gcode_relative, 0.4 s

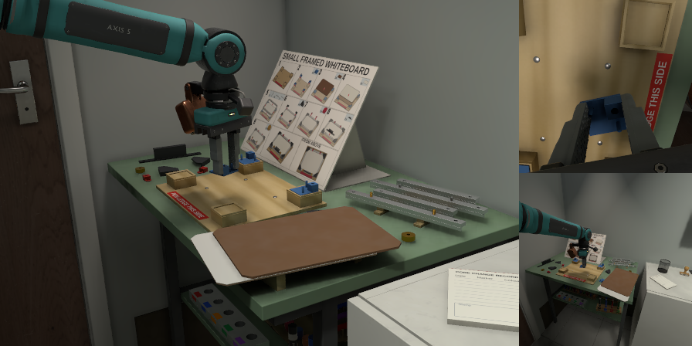R 636 -103 890, 0 1 -100, -97 -22 0, 32. Base. Camera 58 -1116 1258, 52 80 -32, 83 -56 -5

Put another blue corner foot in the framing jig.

G91 G1 X-32.7 Y-58.0 Z-15.0 A0.3 B0.3 C-11.9 S0.2
